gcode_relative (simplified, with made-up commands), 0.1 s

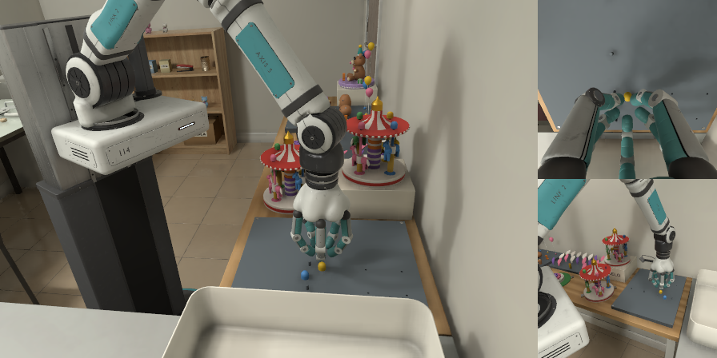R 596 74 54, -1 0 -100, 90 -43 0, 25, tips 0 -21 146, 19 -6 146, 12 16 147, -12 17 147, -19 -6 147. Base. Camera 908 -453 533, -56 68 -46, 79 61 -7

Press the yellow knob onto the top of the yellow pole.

G4 P0
